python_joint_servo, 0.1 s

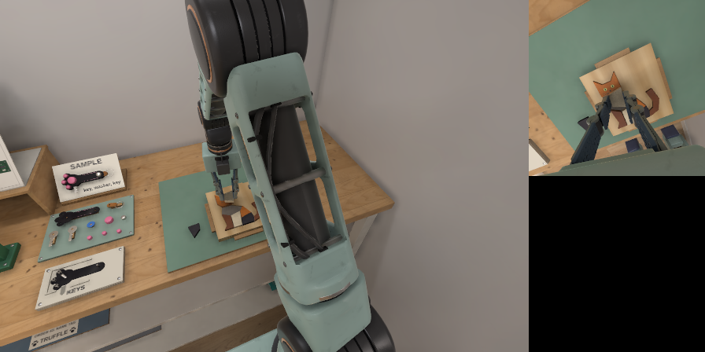R joints -9 30 -8 106 5 44 9, 506 26 80, 1 0 -100, -18 -98 0, 28. Torso joints 396. Base. Camera -5 106 655, 66 -26 -70, -37 -93 0
arm.servo_j([-0.162, 0.520, -0.133, 1.855, 0.089, 0.767, 0.163])
arm.gripper.move(0.028)
torso.move(0.396)
base.move(0.000, 0.000, 0.000)

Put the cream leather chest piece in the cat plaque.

arm.servo_j([-0.217, 0.506, -0.156, 1.926, 0.113, 0.720, 0.303])
arm.gripper.move(0.022)
